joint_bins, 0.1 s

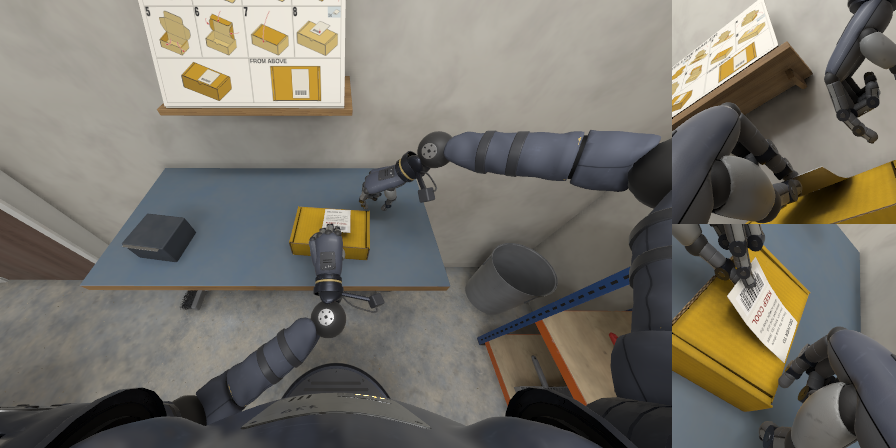R joints 98 39 -115 91 119 -38 -49, 563 -110 959, 12 -4 -99, 13 99 -2, 21, tips 15 22 124, 15 72 125, 6 43 75, -10 40 66, -21 39 59. L joints 1 11 -54 109 92 56 -89, 483 -1 953, 89 -7 -44, -45 -10 -89, 0, tips 15 -39 124, 17 -49 125, 6 -45 63, -10 -43 56, -22 -42 51. Torso joints 731. Base. Head 0 52. Camera 125 0 1435, 62 0 -79, 0 -100 0

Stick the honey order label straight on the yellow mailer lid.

128 128 128 128 128 128 128 56 128 128 128 128 128 128 128 128 128 128 128 128 128 128 128 128 128 127 125 125 129 132 0 130 127 128 128 128 128 128 128 128 128 128 128 128 128 128 128 128 128 128 128 128
